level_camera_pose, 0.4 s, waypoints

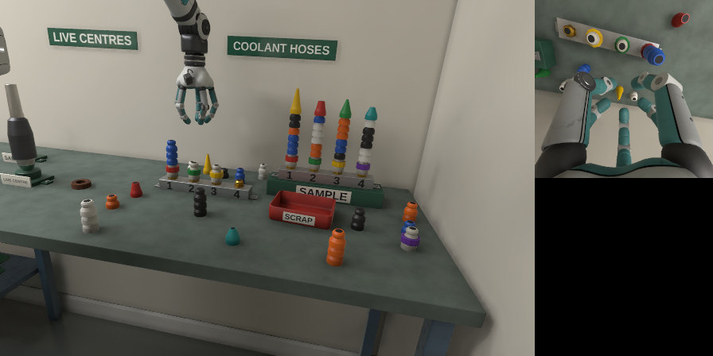R -207 160 965, 0 100 0, -61 0 79, 46, tips 0 -31 147, 30 -10 146, 18 25 147, -18 25 147, -29 -9 146. Base. Camera 1231, 2 33 94, 100 -6 0
R448540491500600500439500579046t500500500i500500500m500500500r500500500l500500500 B500500500

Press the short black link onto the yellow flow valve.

Rt500499499m501501499 B591454560
